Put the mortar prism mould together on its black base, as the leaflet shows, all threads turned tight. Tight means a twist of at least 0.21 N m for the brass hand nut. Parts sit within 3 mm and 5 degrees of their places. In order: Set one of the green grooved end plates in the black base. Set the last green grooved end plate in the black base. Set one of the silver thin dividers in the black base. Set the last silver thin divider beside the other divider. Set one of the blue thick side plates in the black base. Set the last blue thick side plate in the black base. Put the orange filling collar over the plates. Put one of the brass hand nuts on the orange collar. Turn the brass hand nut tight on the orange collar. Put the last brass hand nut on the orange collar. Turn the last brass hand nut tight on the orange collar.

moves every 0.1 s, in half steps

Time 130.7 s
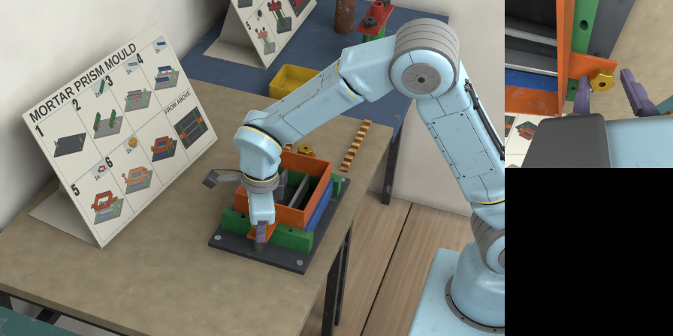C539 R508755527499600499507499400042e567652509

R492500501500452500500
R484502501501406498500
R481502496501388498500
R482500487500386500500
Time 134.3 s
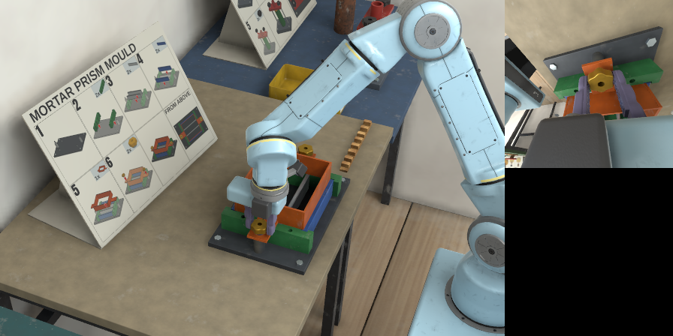C539 R512755521500600500414500551032e574655539

R490500486501608498500e487494464
R486500488500610500500
R484500491500610500500
R482500494500610500500
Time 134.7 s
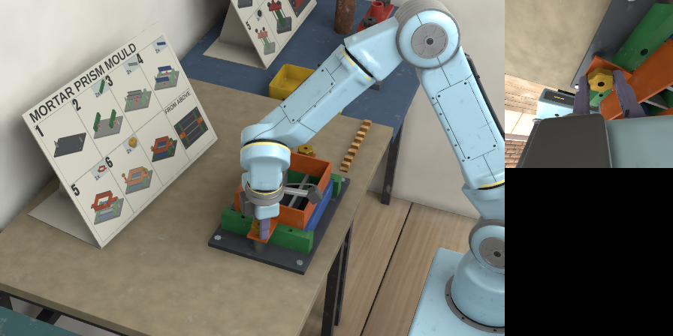C539 R510755519501600500481500598032e571653531

R481500499500610500500
R482502502501612498500
R481502506501612498500
R483502510502614501500
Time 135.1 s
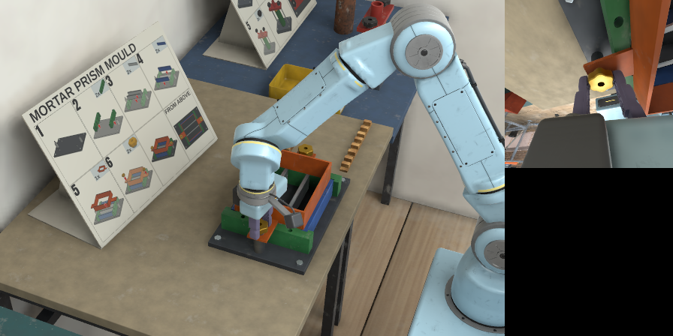C539 R506755519501600499562500578032e569653524

R485502514502616501500e489502480
R488502516503616500500e491502481
R493502517501616498500
R496500519500616500500
